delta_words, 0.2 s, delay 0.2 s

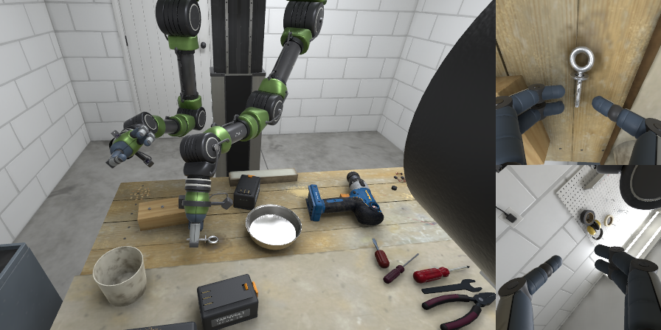R -251 298 522, 49 -37 -79, 64 -45 62, 45, tips 0 -31 146, 12 30 147, -12 30 147. L -122 534 477, -12 99 -1, 10 0 -100, 33, tips 0 26 129, 12 -24 130, -12 -24 130. Camera 539, 2 54 84, 100 -3 0

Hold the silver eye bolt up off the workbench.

R right 0 open 1t500500500i500501500m500501500 L left 3 down 19 near 1 cw 1 close 14t500491500i500507500m500507500
